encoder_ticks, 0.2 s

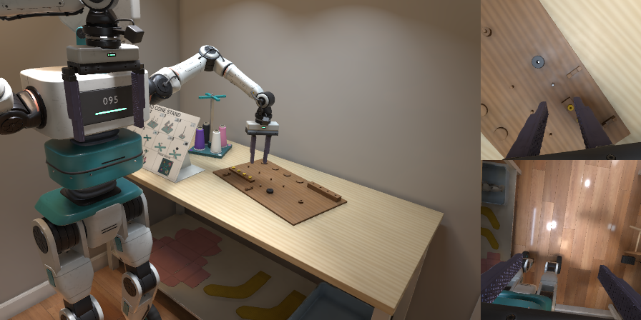R joints 150 28 -122 87 -40 97 -133, 409 -162 458, 0 0 -100, 0 -100 0, 128. L joints 29 110 -55 100 -73 64 131, 281 585 126, 0 -3 -100, -65 -76 3, 44. Torso joints 401. Base. Camera 1058 -550 701, -56 73 -39, 77 63 6
3760,2364,660,3043,1597,3147,538,128,2373,3304,1423,3184,1220,2776,3539,44,401,0,0,2048

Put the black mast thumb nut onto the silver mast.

3760,2365,660,3043,1597,3148,538,128,2323,3176,1515,3134,1107,2810,3684,44,401,0,0,2048
